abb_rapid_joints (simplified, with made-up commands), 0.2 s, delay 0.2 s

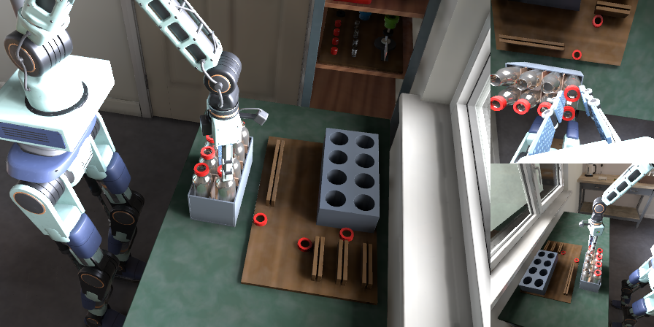R joints 16 29 12 115 -9 37 -24, 465 -49 205, 0 0 -100, 43 -90 0, 35. Torso joints 452. Base. Camera 669 -811 1101, -13 65 -75, 98 21 1
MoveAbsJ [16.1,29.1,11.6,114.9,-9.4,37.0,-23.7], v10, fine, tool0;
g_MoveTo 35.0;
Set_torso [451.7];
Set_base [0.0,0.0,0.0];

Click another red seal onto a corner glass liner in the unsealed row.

MoveAbsJ [15.6,31.0,11.1,115.0,-9.9,34.9,-23.2], v40, fine, tool0;
g_MoveTo 25.7;
Set_base [-0.1,-0.2,0.0];
